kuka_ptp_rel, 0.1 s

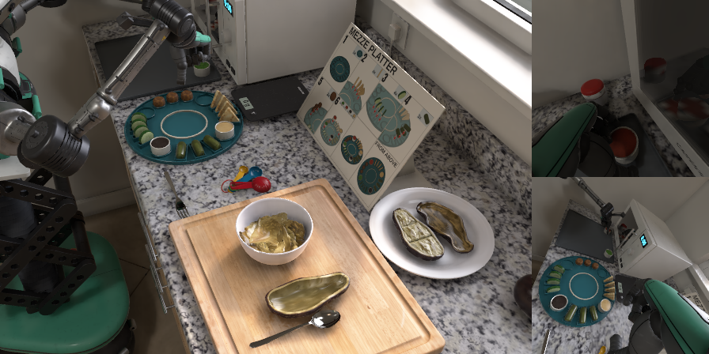R joints 130 68 -86 82 123 -95 -34, 472 -330 290, 0 0 -100, 50 87 0, 29, tips 16 16 107, 16 78 108, 6 43 75, -10 41 66, -21 39 59. L joints 97 53 -91 90 46 -91 132, 635 356 32, 42 -4 -91, -8 -100 1, 42, tips 15 -8 124, 15 -86 125, 7 -43 74, -10 -40 66, -22 -39 59. Torso joints 220. Base. Camera 211 -1401 973, 29 68 -67, 92 -39 0

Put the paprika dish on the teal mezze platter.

R: GRIP(29.0)
L: GRIP(35.9)
L: SET_thumb({thumb_x 0.0, thumb_y -1.0, thumb_z 0.0})
L: SET_index({index_x 0.0, index_y 1.2, index_z 0.0})
